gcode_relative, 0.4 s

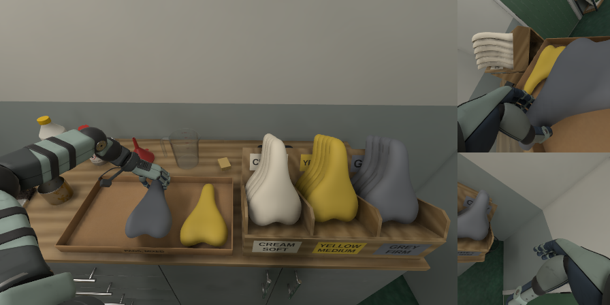R 446 -410 1342, 1 -1 -100, 91 -42 1, 81, tips 13 -10 103, 18 89 104, 3 90 105, -11 90 102. L 463 447 983, 11 2 -99, -37 93 -2, 43, tips 13 -12 104, 18 -68 105, 3 -67 105, -10 -65 102. Base. Head 23 41. Camera 131 35 1547, 69 29 -66, 39 -92 0

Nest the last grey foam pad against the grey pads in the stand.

T2 G91 G1 X6.3 Y-33.1 Z83.9 A1.3 B-2.5 C0.0 S25.7
